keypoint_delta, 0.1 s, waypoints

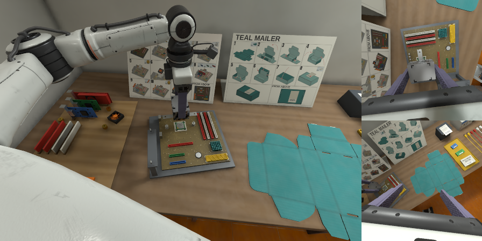R 320 140 110, 15 91 40, 71 19 -68, 128. L -2 386 393, 0 100 0, 14 0 -99, 80. Base. Camera 530, 0 77 64, 100 0 0

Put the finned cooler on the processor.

R501500500 L500517500499500507502500495
